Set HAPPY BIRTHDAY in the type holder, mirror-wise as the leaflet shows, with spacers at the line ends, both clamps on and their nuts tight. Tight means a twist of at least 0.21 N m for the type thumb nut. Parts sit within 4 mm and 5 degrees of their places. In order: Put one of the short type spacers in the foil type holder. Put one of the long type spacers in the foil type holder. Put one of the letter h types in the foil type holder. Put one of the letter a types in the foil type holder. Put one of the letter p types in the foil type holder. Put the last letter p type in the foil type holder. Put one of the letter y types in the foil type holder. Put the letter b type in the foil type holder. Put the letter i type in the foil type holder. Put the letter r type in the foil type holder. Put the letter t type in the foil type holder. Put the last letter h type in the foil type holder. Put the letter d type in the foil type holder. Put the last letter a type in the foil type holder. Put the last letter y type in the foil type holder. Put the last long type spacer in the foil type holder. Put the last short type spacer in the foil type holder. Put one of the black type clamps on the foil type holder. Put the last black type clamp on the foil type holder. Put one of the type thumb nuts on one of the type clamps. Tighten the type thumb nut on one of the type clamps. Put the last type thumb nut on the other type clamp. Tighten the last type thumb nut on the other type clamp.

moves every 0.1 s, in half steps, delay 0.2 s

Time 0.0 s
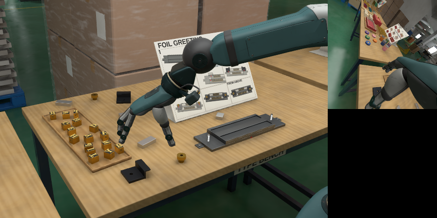C526 R491607431500600499401500513096t515488623i521606624m504606625e606537421

hold
Rm500498500
Ri498500500m500481499
Ri496500500m500456485
Ri495500500m501446462
Rm502460457
Ri498500500m502483470
Rm501496488
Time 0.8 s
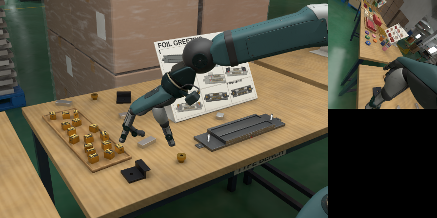C526 R491607431500600499401500513073t515488623i516604624m505548591e606537421

Rm500499494
Rt500501500i500499500m500500495
R502500506t500512501i500489501
R509502516500502500500t500513501i500487501
R519506534503504500500t500514501i500485501
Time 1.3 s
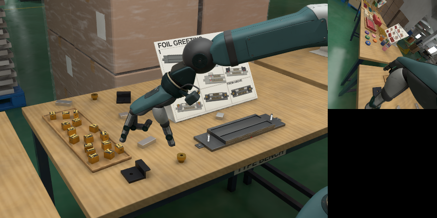C526 R491607432500600499401500513066t515492624i516601625m506544575e606537421

R531510555504506502500t500513500i500486500
R544514576508508503500t500513500i500487500
R553518595513510502500t500513500i500488500
R557518606515508503500t500511500i500494500
R561520611517508501500t500508500i500495500
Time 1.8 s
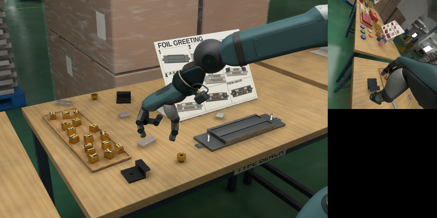C526 R499610447498600505402497519033t515513624i516578625m506544574e612537421

R563520612520508501500t500502500i500496500
R561520614523506499500t500502500
R561522614524506498500t500503499i500496499
R564522614523506496500t501510498i501490498m500500497
R564520614524506495500t500503500i500497500m500500499
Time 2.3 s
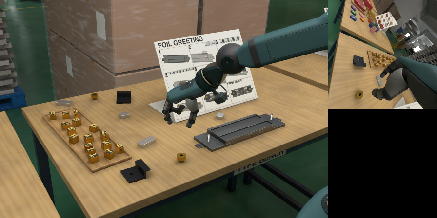C526 R514616474498598522403493524022t515521624i516572625m506544574e617537420

R563520615526504493500t500506499i500494499m500500498
R563522615528504492500t499495501i499506501m500500502
R563522612526504491500i499505501
R563522612523506490500t500495501
R564522614523506490500
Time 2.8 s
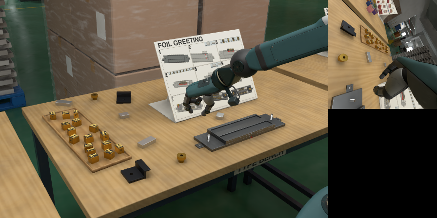C526 R529621502505590542404493526018t515523624i515570625m506543574e614537422

R564522614524506488500
R564522614522506489500
R563526612519508489500
R561534611516508488500
R550544592515506490500
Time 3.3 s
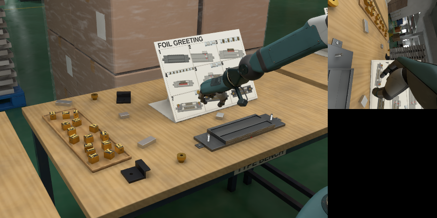C526 R545627531516580557405497531021t515521624i515571626m506544574e608538432

R539556567512504492500
R524554537508502493500
R512542516505500496500
R504526505
hold
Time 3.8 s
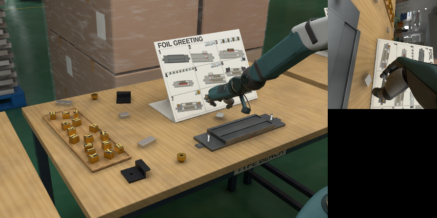C526 R553638545522574563406500534021t515521624i515571626m506544574e602541445

hold
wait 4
R500512500
R498524501
R498532501
R497530500t500506500i500495500
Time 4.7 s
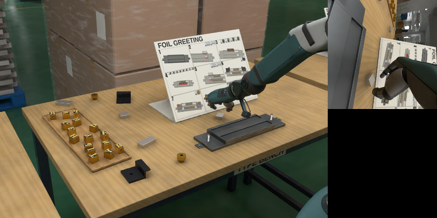C526 R553641545522574563406500533021t515521624i515571626m506544574e601542447

R499518498
Rt500506500i500494500
Rt500505500i500494500
Rt500504500i500494500
Rt500502499i500497499
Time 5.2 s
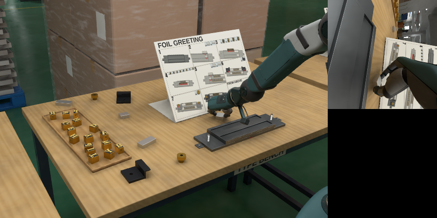C526 R553646546522574563406500533012t515527625i515566626m506544574e600543450

Rm500500498
R498500501491504502500m500500497
R500498503482512507500
R501496507468526515500m500500498
R501496510459538523500
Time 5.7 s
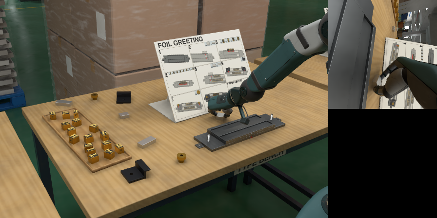C526 R553646546523577560406500535012t515527624i515565625m506544572e600544450

R501496510457548527500
R502496509460550527500
R502496506471540522500
R501498504483526514500
R500498503492512507500
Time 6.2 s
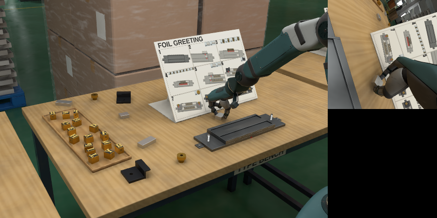C526 R553646546520596522426500567012t515527624i515565625m506544571e600545453

R501500502497504503500
hold
hold
R500498500t500504499i500496499m500500499
R500496500t501505499m500500498
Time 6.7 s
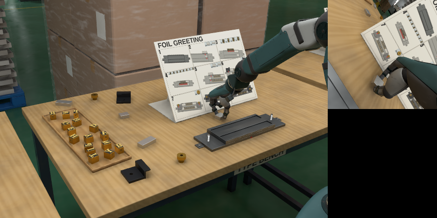C526 R553646546517597515432500573012t515527624i515565625m506544571e599545454

R500488500i501495499m500500497
R500476500
R503456497500500500500t500505499m500500498
R512438492500502500500
R538430480500506500500
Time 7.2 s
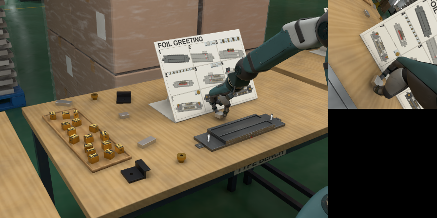C526 R553642546517597515432500573011t516528624i515564625m506544568e601544451

R565436465500510500500
R587458454500514500500
R600480448500516500500
R605496447497518500500
R603504448497520500500
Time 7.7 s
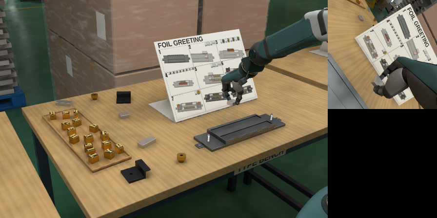C526 R567628538517597515437499578011t515528624i515565625m507544567e611538435

R588514455499518498500
R569522467499514498500
R544526481499508498500
R523524493
R510516499
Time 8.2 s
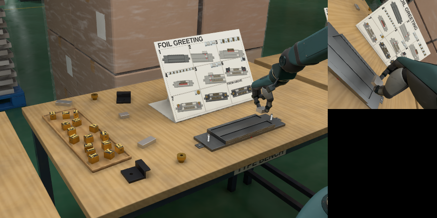C526 R588631527519598511449500586011t515528624i515565625m507544567e616537422

hold
hold
hold
hold
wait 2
R501510502
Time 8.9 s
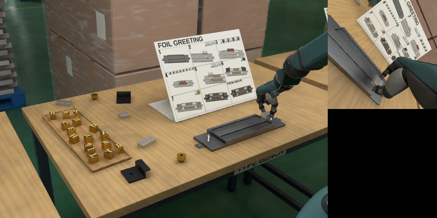C526 R590633526519598511450500586011t515528624i515565625m507544567e615537423

R501520502502498499500
R501526502
R500524503502498499500
R501520502
R501514502
R501510502
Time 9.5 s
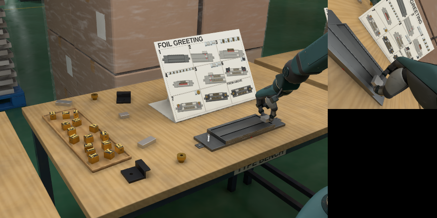C526 R590639527520597512449500586011t515528624i515565625m507544567e615537427

R501508502
R501506502
R503504500
hold
Rt500504499i500497499
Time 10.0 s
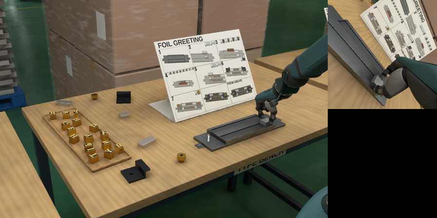C526 R590641527520597512449500586011t515528624i515564625m507544567e614537428

Rt500501500i500499500
Rt500499500i500501500
Rt500497500i500503500
Rt500496500i500504500
Ri500504500
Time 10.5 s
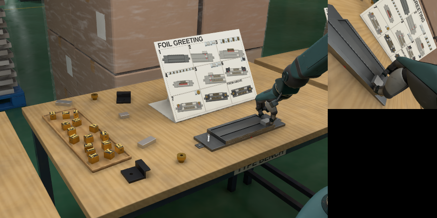C526 R590641527520597512449500586013t515526624i515565625m507544567e614537428

Rt500499500
hold
Ri500502500
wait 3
R501500502i500501501
R501496502
R500488500e500486500
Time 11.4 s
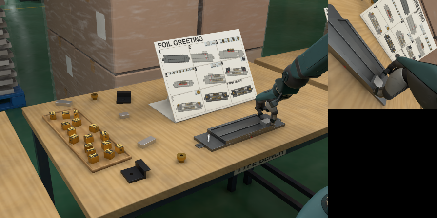C526 R591641527520597512449500586018t515524624i515570625m506544567e614537428

R500476500i500501500m500500501e500474503
R500466500i500500499m500500504e500464503
R501460502t500499500m500500505e500460500
R500450500m500500505e502458496
R500444500m500500502e502456493
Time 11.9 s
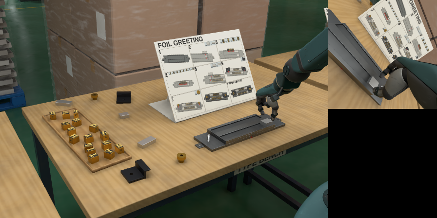C526 R591634527520597512449500586018t515524624i516570625m506544570e614530428

R500450500m500500502e500456497
R500454500e500456500
R500458500e500456500
R500458500e498456501
R500458500e500456503
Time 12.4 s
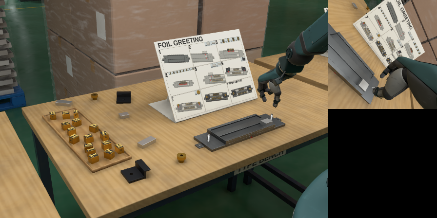C526 R590621527520597512449500586019t515523624i516571625m507544574e615519427

R501456502e500456500
R500458500e500458500
R500460500e500458500
R500456500e500458500
R501456502e500456500
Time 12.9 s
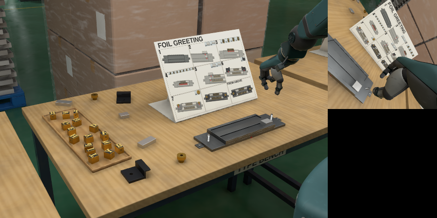C526 R590610527520597512449500586019t515523624i516571625m507544574e614508427

R500456500e500456500
R500456500e500456500
R500458500e500456500
R500458500e498456501
R500456500e500456500
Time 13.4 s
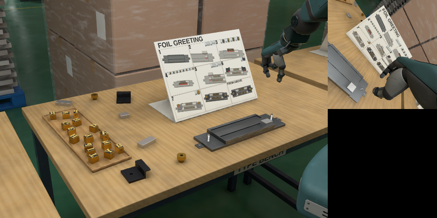C526 R590599527520597512449500586019t515523624i516571625m507544574e615496427

R500456500e500456500
R500458500e500456500
R500458500e500458500
R500456500e500458500
R500456500e500456500
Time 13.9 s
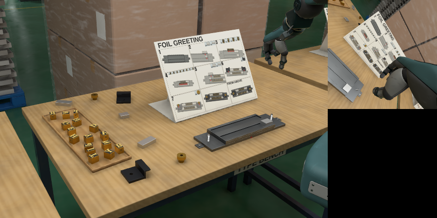C526 R590588527520597512449500586019t515523624i516571625m507544574e614485427

R500460500e500456503
R501470502e499458508
R501480502e498468507
R500490500e500484503
hold
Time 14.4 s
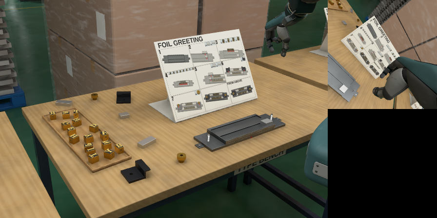C526 R591579527520597512449500586019t515523624i516571625m507544574e614475429

hold
hold
hold
B501500500
B507500500
R500498500 B518500500
